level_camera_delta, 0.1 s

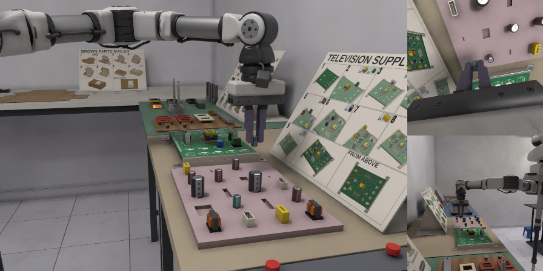R 111 189 718, 1 100 0, -98 1 -22, 12. Base. Camera 279, 0 25 97, 100 0 0

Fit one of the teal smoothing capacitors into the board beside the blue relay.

R463499548500500500488 B500500500
